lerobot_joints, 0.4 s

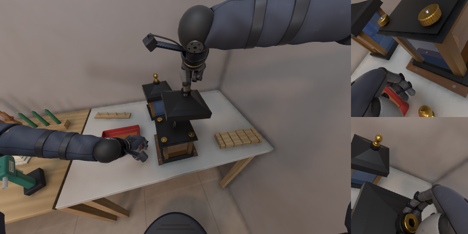R joints 133 22 -108 105 90 -77 88, 513 -38 351, 0 0 -100, 99 -13 0, 30, tips 15 25 124, 24 70 125, 6 70 125, -11 43 56, -22 42 51. L joints 97 55 -123 138 31 -62 88, 411 161 77, 0 0 -100, -97 26 0, 40, tips 15 -19 124, 24 -74 125, 6 -74 125, -10 -40 66, -21 -39 60. Torso joints 695. Base. Head 0 45. Camera 132 0 589, 71 0 -71, 0 -100 0
{"right_j1.pos": 132.7, "right_j2.pos": 22.1, "right_j3.pos": -108.5, "right_j4.pos": 105.4, "right_j5.pos": 90.4, "right_j6.pos": -77.1, "right_j7.pos": 88.4, "right_grip.pos": 31, "right_thumb_x.pos": 15.0, "right_thumb_y.pos": 25.3, "right_thumb_z.pos": 124.2, "right_index_x.pos": 23.5, "right_index_y.pos": 70.2, "right_index_z.pos": 125.5, "right_middle_x.pos": 5.6, "right_middle_y.pos": 70.2, "right_middle_z.pos": 124.8, "right_ring_x.pos": -10.5, "right_ring_y.pos": 43.0, "right_ring_z.pos": 55.8, "right_little_x.pos": -21.8, "right_little_y.pos": 41.7, "right_little_z.pos": 51.0, "left_j1.pos": 96.7, "left_j2.pos": 55.2, "left_j3.pos": -123.0, "left_j4.pos": 138.4, "left_j5.pos": 31.1, "left_j6.pos": -62.1, "left_j7.pos": 87.6, "left_grip.pos": 41, "left_thumb_x.pos": 15.0, "left_thumb_y.pos": -19.3, "left_thumb_z.pos": 124.4, "left_index_x.pos": 23.7, "left_index_y.pos": -74.2, "left_index_z.pos": 125.2, "left_middle_x.pos": 5.9, "left_middle_y.pos": -73.9, "left_middle_z.pos": 125.3, "left_ring_x.pos": -10.1, "left_ring_y.pos": -40.4, "left_ring_z.pos": 66.4, "left_little_x.pos": -21.1, "left_little_y.pos": -39.0, "left_little_z.pos": 59.8, "t1.pos": 695.2, "forward.pos": 0.0, "left.pos": 0.0, "turn_left.pos": 0.0, "pan.pos": 0.1, "tilt.pos": 44.8}

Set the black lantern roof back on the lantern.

{"right_j1.pos": 131.1, "right_j2.pos": 15.9, "right_j3.pos": -107.9, "right_j4.pos": 108.6, "right_j5.pos": 88.6, "right_j6.pos": -76.7, "right_j7.pos": 97.6, "right_grip.pos": 15, "right_thumb_x.pos": 17.0, "right_thumb_y.pos": 46.6, "right_thumb_z.pos": 117.8, "right_index_x.pos": 21.5, "right_index_y.pos": 56.2, "right_index_z.pos": 121.8, "right_middle_x.pos": 5.8, "right_middle_y.pos": 62.7, "right_middle_z.pos": 122.4, "right_ring_x.pos": -10.8, "right_ring_y.pos": 43.2, "right_ring_z.pos": 55.4, "right_little_x.pos": -21.0, "right_little_y.pos": 40.9, "right_little_z.pos": 51.6, "left_j1.pos": 96.6, "left_j2.pos": 55.0, "left_j3.pos": -123.0, "left_j4.pos": 138.4, "left_j5.pos": 31.0, "left_j6.pos": -62.3, "left_j7.pos": 87.8, "left_grip.pos": 41, "left_thumb_x.pos": 15.2, "left_thumb_y.pos": -19.6, "left_thumb_z.pos": 124.4, "left_index_x.pos": 23.7, "left_index_y.pos": -74.2, "left_index_z.pos": 125.2, "left_middle_x.pos": 5.9, "left_middle_y.pos": -74.0, "left_middle_z.pos": 125.3, "left_ring_x.pos": -10.2, "left_ring_y.pos": -40.6, "left_ring_z.pos": 66.2, "left_little_x.pos": -20.8, "left_little_y.pos": -38.9, "left_little_z.pos": 59.8, "t1.pos": 695.6, "forward.pos": 0.0, "left.pos": 0.0, "turn_left.pos": 0.0, "pan.pos": 0.1, "tilt.pos": 44.9}
